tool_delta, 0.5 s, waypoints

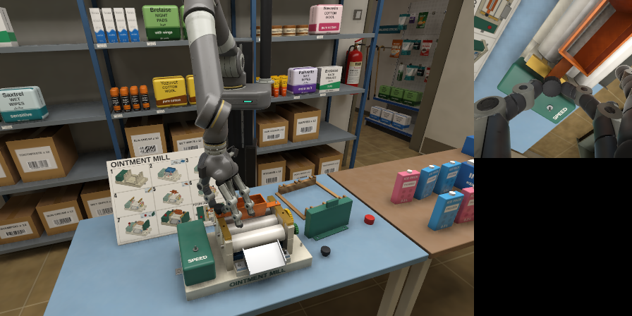R -68 460 647, -1 100 0, 81 0 -59, 24, tips 0 -27 176, 30 95 176, 0 21 178, -30 95 176. Base. Camera 664, -1 43 90, 100 3 0

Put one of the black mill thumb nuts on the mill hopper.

R501500506500500500485t500512496i500500500m500481493r500500500
